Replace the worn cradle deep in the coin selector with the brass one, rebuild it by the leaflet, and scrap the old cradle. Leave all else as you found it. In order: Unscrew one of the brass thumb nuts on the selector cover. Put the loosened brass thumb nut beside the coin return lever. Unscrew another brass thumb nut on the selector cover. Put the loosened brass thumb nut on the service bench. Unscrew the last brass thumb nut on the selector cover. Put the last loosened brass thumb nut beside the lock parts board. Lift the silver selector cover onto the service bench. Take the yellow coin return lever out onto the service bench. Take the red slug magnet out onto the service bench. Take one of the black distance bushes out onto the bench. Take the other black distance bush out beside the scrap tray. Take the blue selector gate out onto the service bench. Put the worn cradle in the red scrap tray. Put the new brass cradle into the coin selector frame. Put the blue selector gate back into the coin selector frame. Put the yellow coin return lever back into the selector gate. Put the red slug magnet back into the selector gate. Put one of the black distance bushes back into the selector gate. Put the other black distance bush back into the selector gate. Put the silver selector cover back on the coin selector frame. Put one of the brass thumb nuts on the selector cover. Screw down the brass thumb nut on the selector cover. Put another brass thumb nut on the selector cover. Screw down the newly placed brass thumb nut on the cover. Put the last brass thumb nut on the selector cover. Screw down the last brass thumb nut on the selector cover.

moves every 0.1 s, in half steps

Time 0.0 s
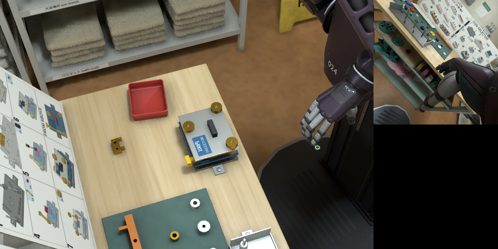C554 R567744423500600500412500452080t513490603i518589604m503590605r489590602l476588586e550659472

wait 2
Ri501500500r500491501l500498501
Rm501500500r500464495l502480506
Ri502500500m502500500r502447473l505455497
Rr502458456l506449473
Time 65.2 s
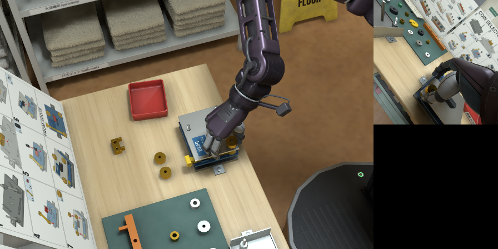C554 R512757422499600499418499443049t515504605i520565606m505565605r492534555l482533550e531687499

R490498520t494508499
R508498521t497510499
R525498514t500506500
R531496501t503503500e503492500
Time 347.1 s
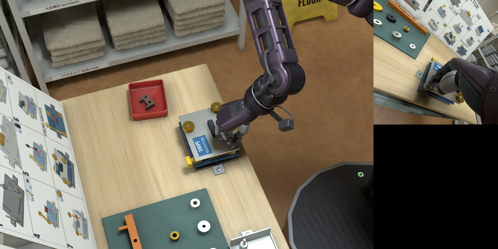C554 R516757425500600500401500488000t509534604i519537603m504541603r492534548l482534544e531683489

hold
Rl500501499
Rr499501499
hold
Rt505514494i500498499m500497498r500501500l500500501
Rt504501499i502509502m501507501r500499502l501499503
Rt504485501i502523503m501520502r500499504l501498505
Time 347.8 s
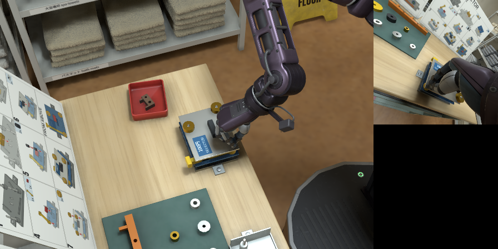C554 R516757425500600500401500488000t509534603i519538604m504542603r492535548l482535543e531683489

Rt504478501i502526502m501525502r500498507l500499504
Rt502478500i501522500l500499502
R503500500t500489500i499511499l500500501
Rr500500502l500500501
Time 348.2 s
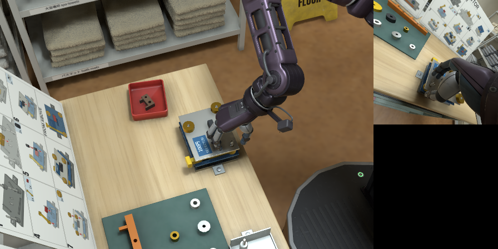C554 R516757425500600500401500488042t513512604i521566605m505566605r492533554l482533547e531683489

Rl500500501
Rt500501500l500500501
Rl500500501
R501488499l500500501
R501466499e517464502
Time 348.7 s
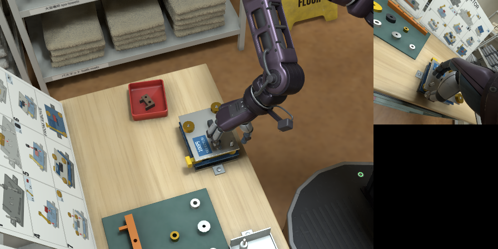C554 R516755425500600500401500488042t513512604i520567605m505567605r492533555l482533549e531683489

R496448507e528450514
R489444527500498500500l501499501e529458542
R480456555501494499500e522484577
R470474584501488499500e517514610
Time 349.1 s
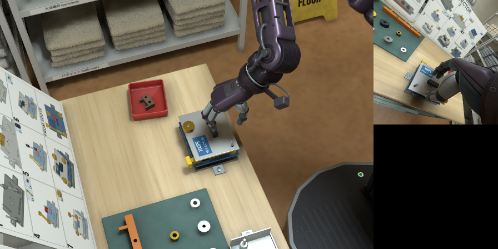C554 R513746432501600500401501486042t513512604i520567605m505567605r492533556l482532550e536676497

R464492599500486500500
R460498607500486500500
R461500608501486501500
R461500608501486501500e544574618
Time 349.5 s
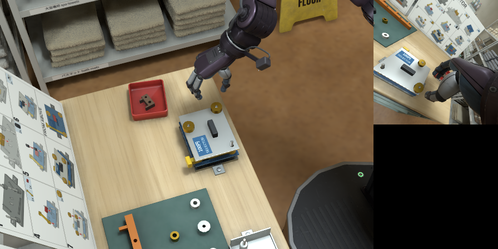C554 R505745454501600500403500476042t513512604i520567605m505567605r492533556l482532550e542684521

R461500608501486501500e548586608
R460500610501488499500e553584594
R460500610501488501500e556566575
R464500611501492501500
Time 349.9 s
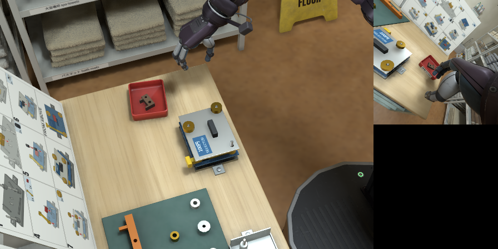C554 R497746476501600500405501467042t513512604i520567605m505567605r492533556l482532550e552700540

R470502610
R476504610501504501500
R481508613503510500500
R489510614503518500500
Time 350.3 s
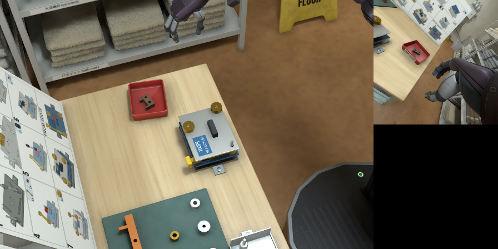C554 R492747499501600500404501471042t513512604i520567605m505567605r492533556l482532550e563709550

R496512615500526500500
R500512613500530500500
R503514616501534501500
R503514613503534500500
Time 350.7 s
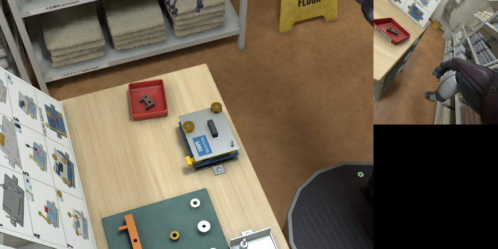C554 R492750522500600500400500491042t513512604i520567605m505567605r492533556l482532550e572718555

R504518614503534500500
R504522612501536499500
R507534606500536500500e531530507
R510552596501536501500
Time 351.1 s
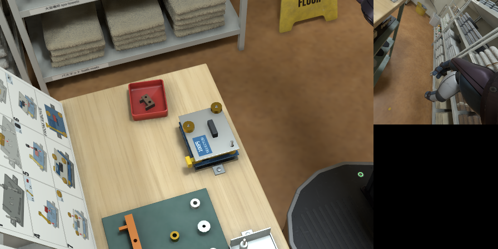C554 R493755544501600499401501515042t513512604i520567605m505567605r492533556l482532550e579723557

R512572576501532501500
R515592554503528500500
R517606532501526499500
R519612515500522500500
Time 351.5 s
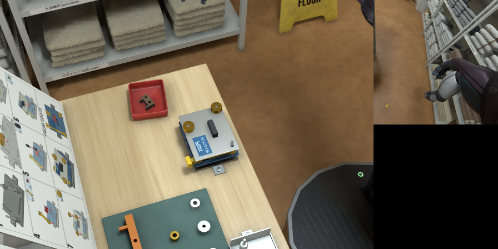C554 R496774555502600500406502534042t513512604i520567605m505567605r492533556l482532550e584727557

R519614503501518501500e499486501
R520614499501518501500e482470499
R520614499500518500500e460466493
R520616499499518501500e443472486
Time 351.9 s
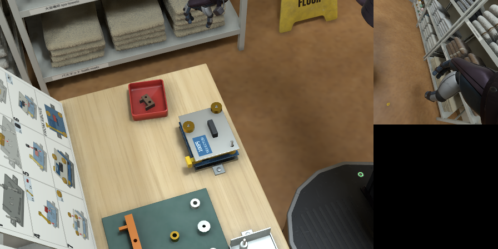C554 R500797555501600500411501546042t513512604i520567605m505567605r492533556l482532550e581723557

R521614500499518501500
R523616499500518500500
R520608499499518499500
R515596498499516499500e429534457
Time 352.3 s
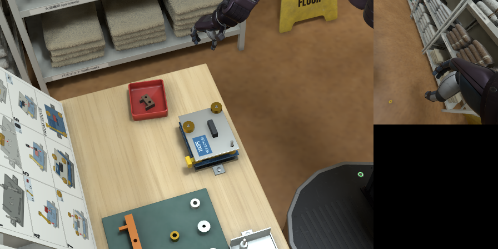C554 R504820556501600500417501555042t513512604i520567605m505567605r492533556l482532550e564721551

R513576498499514501500e468546473
R511550499
R508524500500504500500
hold
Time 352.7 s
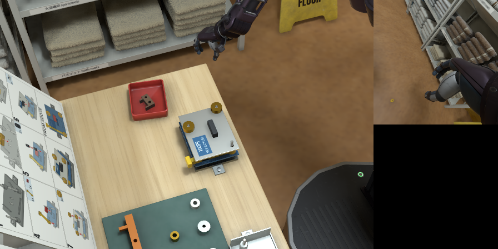C554 R505829556501600499420501560042t513512604i520567605m505567605r492533556l482532550e559727547

hold
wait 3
R500498500
R499498501
hold
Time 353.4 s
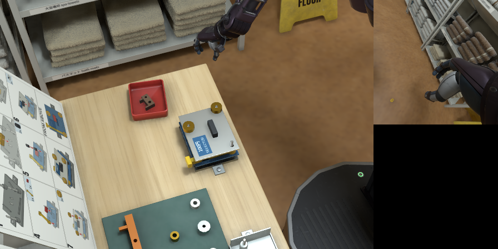C554 R505829556501600499420501560042t513512604i520567605m505567605r492533556l482532550e559728547

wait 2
R501500499
R501504499
R501512499e499514499
R501518499e500522500
